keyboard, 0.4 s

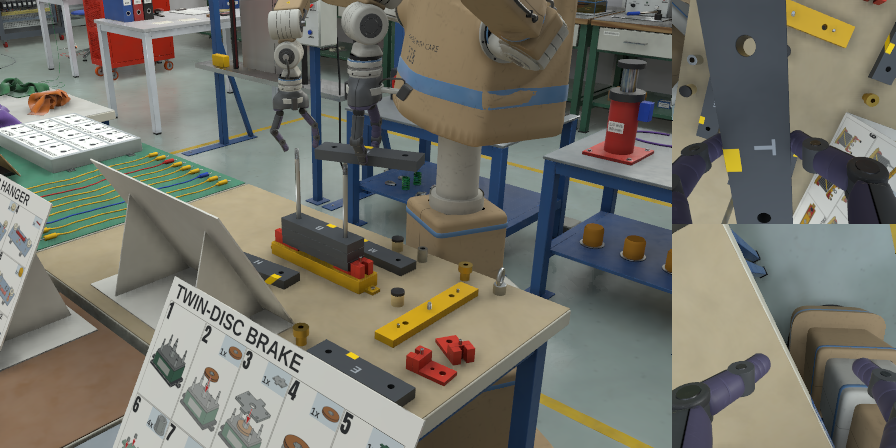R -118 564 1789, 0 100 0, 95 0 32, 64, tips 0 -19 146, 0 62 147. L 50 414 1247, 1 100 1, -39 1 -92, 43, tips 0 10 145, 0 -50 147. Base. Camera 1510, 0 40 91, 100 1 0

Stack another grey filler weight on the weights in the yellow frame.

R> w1 L> a1 x15 B 0 0 -12.7
